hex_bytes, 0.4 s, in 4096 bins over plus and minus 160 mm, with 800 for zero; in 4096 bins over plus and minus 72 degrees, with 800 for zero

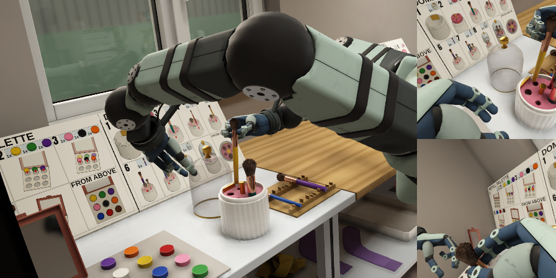R 31 240 868, -33 0 -94, -94 2 33, 8, tips 12 28 104, 20 48 105, 5 50 106, -8 36 47. L -72 267 724, 59 80 9, 42 -21 -88, 22, tips 13 -22 105, 20 -57 105, 5 -57 105, -9 -34 56. Base. Camera 469, -3 28 96, 99 12 0

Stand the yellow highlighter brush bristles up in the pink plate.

78A820805800803816FFF800800800800800800800800800800800800800800800800800800BB7800800800800800800800800800800800800800800800
